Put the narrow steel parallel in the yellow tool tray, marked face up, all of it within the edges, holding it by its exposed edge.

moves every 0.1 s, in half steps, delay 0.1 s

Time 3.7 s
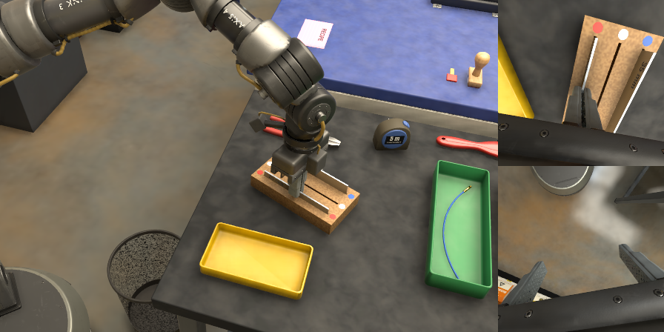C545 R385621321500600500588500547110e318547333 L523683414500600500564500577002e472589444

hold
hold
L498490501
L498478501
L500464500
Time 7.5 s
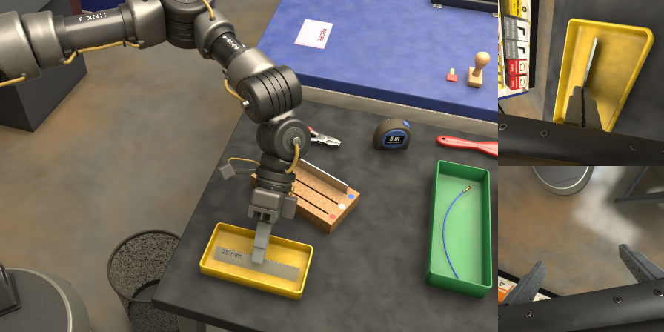C545 R385621321500600500588500547110e318547333 L504687378481577438523564573002e472617464

hold
hold
hold
L501500504
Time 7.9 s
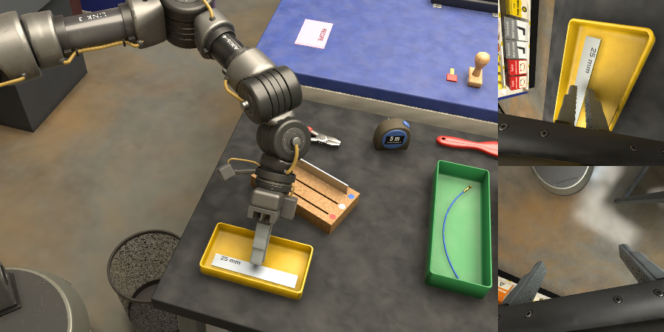C545 R385621321500600500588500547110e318547333 L504687378481577439523564573014e472617464

L502500509
L503500513
L504498515
L504494515
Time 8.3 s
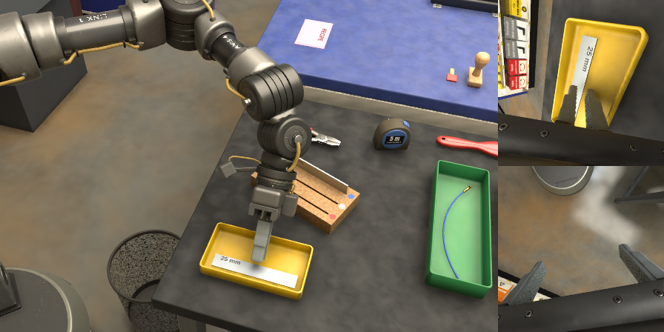C545 R385621321500600500588500547110e318547333 L505687380481577438523564573014e472620465

L504486515
L503468513
L502448514
L502426512500500500536
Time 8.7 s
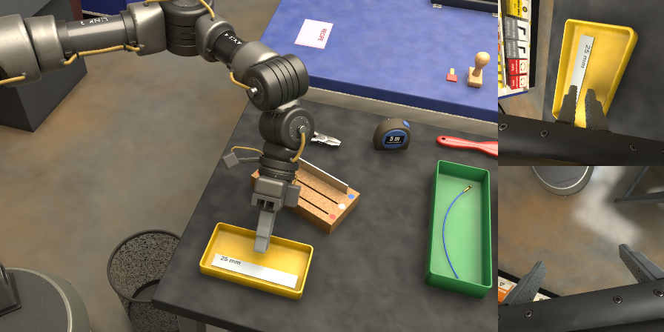C545 R385621321500600500588500547110e318547333 L506680383481576438523564573014e471624467

L501408510
L500402506501500502540
L498410504501500502540
L498438501500502500540
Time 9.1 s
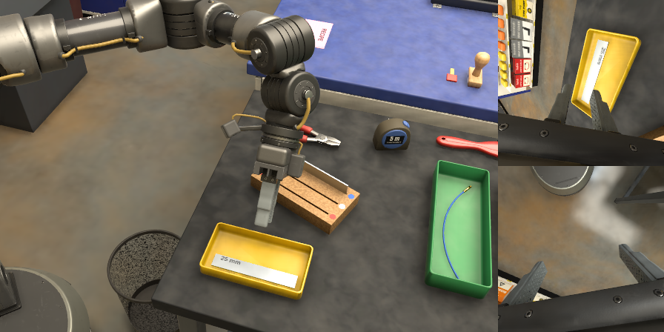C545 R385621321500600500588500547110e318547333 L506664384481577438522564573044e471617466

L500470500500502500540
L500492500500500500540
L501500502500500500537
L500500500500500500500
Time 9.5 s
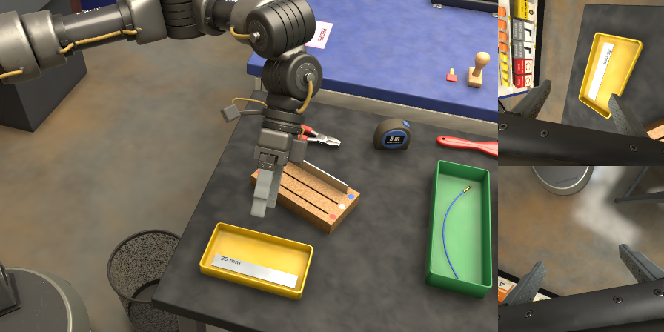C545 R385621321500600500588500547110e318547333 L506660384481576438523564573102e471615466

hold
hold
hold
hold
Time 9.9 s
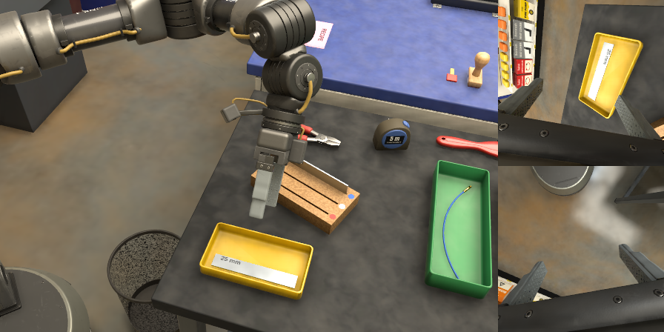C545 R385621321500600500588500547110e318547333 L506660384481577439523564573110e471615466

hold
hold
hold
hold
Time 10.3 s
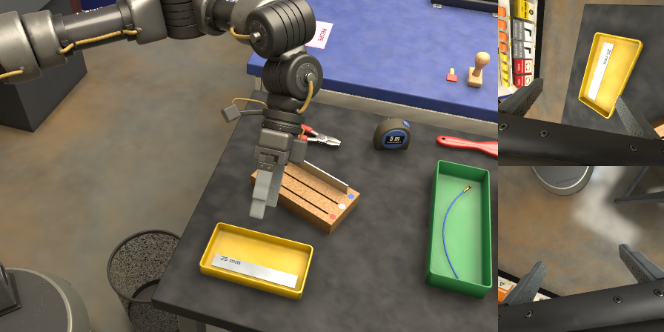C545 R385621321500600500588500547110e318547333 L506660384481577439523564573110e471615466

hold
hold
hold
hold
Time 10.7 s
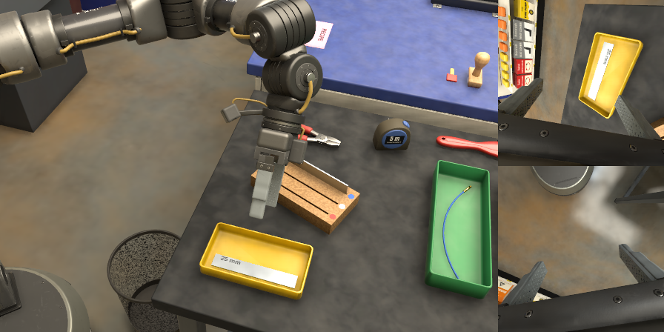C545 R385621321500600500588500547110e318547333 L506660384481577439523564573110e471615466

done
